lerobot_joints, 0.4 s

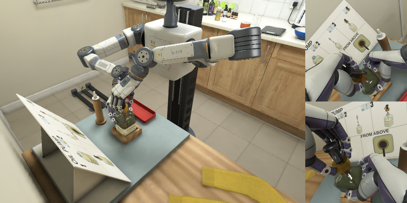R joints 75 21 -87 114 -157 58 -47, 515 144 109, 9 81 -58, 99 -12 -1, 46, tips 15 5 124, 15 87 125, 6 45 63, -10 43 56, -22 42 51. L joints -43 133 52 120 85 -51 57, 515 158 181, 0 0 -100, -95 30 0, 34, tips 15 -23 124, 21 -72 125, 4 -70 125, -12 -67 122, -28 -69 110. Torso joints 577. Base. Camera 866 673 678, -56 -56 -61, -70 71 -1
{"right_j1.pos": 75.4, "right_j2.pos": 21.4, "right_j3.pos": -86.9, "right_j4.pos": 114.0, "right_j5.pos": -157.4, "right_j6.pos": 58.4, "right_j7.pos": -46.8, "right_grip.pos": 48, "right_thumb_x.pos": 14.9, "right_thumb_y.pos": 5.2, "right_thumb_z.pos": 124.2, "right_index_x.pos": 14.9, "right_index_y.pos": 87.0, "right_index_z.pos": 125.3, "right_middle_x.pos": 6.2, "right_middle_y.pos": 44.7, "right_middle_z.pos": 62.8, "right_ring_x.pos": -9.9, "right_ring_y.pos": 42.7, "right_ring_z.pos": 56.2, "right_little_x.pos": -21.7, "right_little_y.pos": 41.6, "right_little_z.pos": 50.8, "left_j1.pos": -43.3, "left_j2.pos": 132.8, "left_j3.pos": 52.3, "left_j4.pos": 120.4, "left_j5.pos": 84.7, "left_j6.pos": -50.8, "left_j7.pos": 56.7, "left_grip.pos": 35, "left_thumb_x.pos": 15.3, "left_thumb_y.pos": -22.8, "left_thumb_z.pos": 123.8, "left_index_x.pos": 20.8, "left_index_y.pos": -72.3, "left_index_z.pos": 125.2, "left_middle_x.pos": 3.8, "left_middle_y.pos": -70.4, "left_middle_z.pos": 125.4, "left_ring_x.pos": -12.4, "left_ring_y.pos": -66.6, "left_ring_z.pos": 121.7, "left_little_x.pos": -27.6, "left_little_y.pos": -68.7, "left_little_z.pos": 109.5, "t1.pos": 577.1, "forward.pos": 0.0, "left.pos": 0.0, "turn_left.pos": 0.0}

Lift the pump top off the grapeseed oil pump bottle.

{"right_j1.pos": 75.3, "right_j2.pos": 21.6, "right_j3.pos": -87.0, "right_j4.pos": 114.2, "right_j5.pos": -157.7, "right_j6.pos": 58.3, "right_j7.pos": -46.7, "right_grip.pos": 32, "right_thumb_x.pos": 15.8, "right_thumb_y.pos": 11.2, "right_thumb_z.pos": 125.2, "right_index_x.pos": 15.8, "right_index_y.pos": 81.8, "right_index_z.pos": 126.3, "right_middle_x.pos": 6.2, "right_middle_y.pos": 43.7, "right_middle_z.pos": 67.8, "right_ring_x.pos": -9.9, "right_ring_y.pos": 40.7, "right_ring_z.pos": 59.2, "right_little_x.pos": -21.7, "right_little_y.pos": 41.6, "right_little_z.pos": 51.8, "left_j1.pos": -40.4, "left_j2.pos": 132.7, "left_j3.pos": 55.4, "left_j4.pos": 117.9, "left_j5.pos": 91.5, "left_j6.pos": -54.5, "left_j7.pos": 51.8, "left_grip.pos": 19, "left_thumb_x.pos": 16.1, "left_thumb_y.pos": -34.7, "left_thumb_z.pos": 122.2, "left_index_x.pos": 21.2, "left_index_y.pos": -64.3, "left_index_z.pos": 124.2, "left_middle_x.pos": 3.7, "left_middle_y.pos": -64.4, "left_middle_z.pos": 124.4, "left_ring_x.pos": -12.4, "left_ring_y.pos": -64.5, "left_ring_z.pos": 121.7, "left_little_x.pos": -27.6, "left_little_y.pos": -66.6, "left_little_z.pos": 109.5, "t1.pos": 578.4, "forward.pos": 0.0, "left.pos": 0.0, "turn_left.pos": 0.0}
